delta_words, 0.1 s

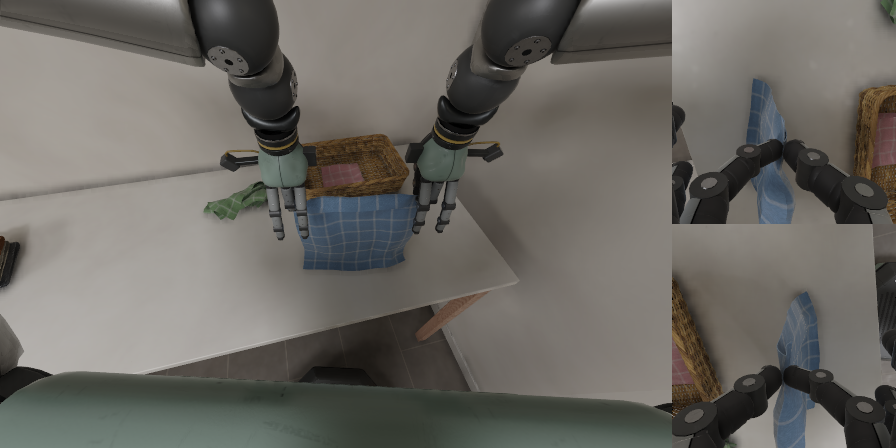R 173 347 347, -1 99 15, 6 15 -99, 0, tips 0 -10 144, 23 77 145, 0 7 145, -23 77 145. L -87 348 334, -1 99 15, -6 -15 99, 0, tips 0 8 146, 23 -78 145, 0 -8 148, -23 -78 145. Base. Camera 613, 0 79 61, 100 0 0

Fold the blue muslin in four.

R left 2 down 20 away 20 tipnear 1t500508496i500500500m500488494r500501500 L left 2 down 20 away 20 tipnear 1t500486493i500499500m500522489r500500500 B500500500
